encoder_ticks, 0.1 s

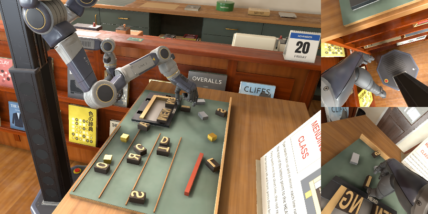R joints 9 36 -58 80 -3 -79 59, 552 -34 56, 3 -1 -100, 98 -17 3, 31, tips 15 15 124, 15 79 126, 6 44 74, -10 40 66, -21 39 60. L joints 20 -42 -15 125 0 -80 0, 164 126 -9, -52 -22 -82, -84 -3 54, 96, tips 15 12 123, 21 -106 124, 4 -106 125, -13 -107 122, -28 -104 102. Torso joints 672. Base. Camera 492 -1079 645, -4 86 -51, 100 6 3
2155,2459,1388,2957,2019,1152,2717,31,15,15,124,15,79,126,6,44,74,-10,40,66,-21,39,60,2272,1567,1874,3470,2042,1139,2054,96,15,12,123,21,-106,124,4,-106,125,-13,-107,122,-28,-104,102,672,0,0,2048

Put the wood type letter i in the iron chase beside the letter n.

2162,2453,1387,2949,2023,1166,2707,31,15,15,124,14,78,126,6,44,74,-10,40,66,-21,39,60,2272,1567,1874,3470,2042,1139,2054,96,15,12,123,21,-106,124,4,-106,125,-13,-107,122,-28,-104,102,672,0,0,2048
